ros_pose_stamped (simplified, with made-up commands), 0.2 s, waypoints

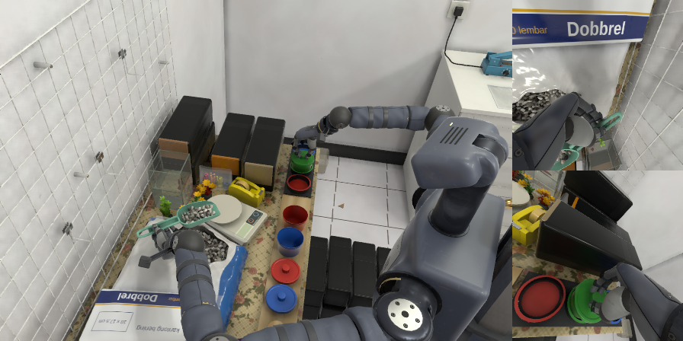R 535 -407 78, 0 0 -100, 100 -1 0, 12, tips 14 33 124, 24 58 125, 6 63 125, -10 43 56, -22 42 51. L 714 178 141, 89 -44 -10, 7 -7 99, 0, tips 15 -38 124, 22 -53 125, 4 -51 126, -12 -49 121, -27 -48 108. Base. Camera 125 691 1044, 36 -65 -67, -86 -50 3
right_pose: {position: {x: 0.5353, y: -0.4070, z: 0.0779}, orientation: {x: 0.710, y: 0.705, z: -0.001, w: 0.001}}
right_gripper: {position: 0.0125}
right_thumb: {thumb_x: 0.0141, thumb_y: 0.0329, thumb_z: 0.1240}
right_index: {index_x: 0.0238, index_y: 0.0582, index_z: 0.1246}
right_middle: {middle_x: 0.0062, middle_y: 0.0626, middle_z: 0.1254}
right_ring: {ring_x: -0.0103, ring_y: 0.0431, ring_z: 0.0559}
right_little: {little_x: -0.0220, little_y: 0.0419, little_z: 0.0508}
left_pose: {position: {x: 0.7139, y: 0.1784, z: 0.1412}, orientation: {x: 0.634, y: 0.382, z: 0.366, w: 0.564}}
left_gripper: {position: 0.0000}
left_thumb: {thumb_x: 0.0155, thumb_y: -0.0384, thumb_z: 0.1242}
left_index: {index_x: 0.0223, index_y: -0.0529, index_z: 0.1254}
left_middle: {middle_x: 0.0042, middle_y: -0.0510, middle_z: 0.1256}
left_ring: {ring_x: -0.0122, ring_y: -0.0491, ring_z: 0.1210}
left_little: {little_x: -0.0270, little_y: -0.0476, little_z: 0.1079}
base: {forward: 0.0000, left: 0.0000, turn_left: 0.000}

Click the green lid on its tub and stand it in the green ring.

right_pose: {position: {x: 0.5349, y: -0.4081, z: 0.0758}, orientation: {x: 0.710, y: 0.704, z: -0.002, w: 0.000}}
right_gripper: {position: 0.0000}
right_thumb: {thumb_x: 0.0151, thumb_y: 0.0399, thumb_z: 0.1220}
right_index: {index_x: 0.0228, index_y: 0.0562, index_z: 0.1236}
right_middle: {middle_x: 0.0061, middle_y: 0.0586, middle_z: 0.1234}
right_ring: {ring_x: -0.0108, ring_y: 0.0435, ring_z: 0.0555}
right_little: {little_x: -0.0214, little_y: 0.0416, little_z: 0.0510}
left_pose: {position: {x: 0.7140, y: 0.1781, z: 0.1413}, orientation: {x: 0.634, y: 0.383, z: 0.364, w: 0.564}}
left_thumb: {thumb_x: 0.0154, thumb_y: -0.0653, thumb_z: 0.1121}
left_index: {index_x: 0.0205, index_y: -0.0411, index_z: 0.1204}
left_middle: {middle_x: 0.0041, middle_y: -0.0439, middle_z: 0.1224}
left_ring: {ring_x: -0.0114, ring_y: -0.0446, ring_z: 0.1189}
left_little: {little_x: -0.0281, little_y: -0.0442, little_z: 0.1069}
base: {forward: 0.0001, left: 0.0000, turn_left: 0.000}
